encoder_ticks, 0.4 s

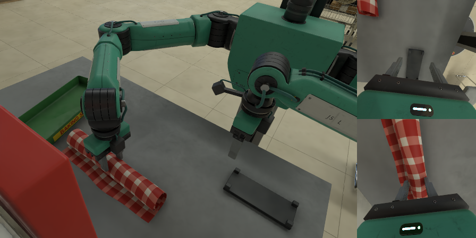R joints 87 41 -85 82 -92 93 -43, 678 -265 56, -1 0 -100, -100 9 1, 43. L joints 96 22 -79 104 100 -102 -11, 507 28 170, -3 1 -100, -100 8 3, 76. Torso joints 505. Camera 945 54 596, -66 -32 -67, -51 85 10
3039,2509,1080,2986,997,3107,1559,43,3138,2303,1145,3234,3185,892,1919,76,505

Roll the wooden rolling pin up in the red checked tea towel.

3048,2432,1080,2816,989,3107,1466,42,3138,2303,1145,3233,3185,892,1918,76,505
